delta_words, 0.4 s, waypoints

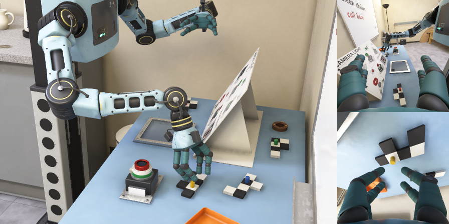R 89 704 1034, 29 90 -33, 75 0 66, 33, tips 19 -24 131, 19 25 131, -19 25 131, -19 -25 131. L 127 474 1702, -25 11 -96, -96 11 26, 112, tips 19 66 131, 19 -66 131, -19 -66 131, -19 66 131. Base. Camera 1568, 1 44 90, 100 -1 0

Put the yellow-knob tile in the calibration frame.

R down 29 near 1 tipaway 0 close 17t500510500i500492500m500492500r500508500 L right 0 tipaway 0
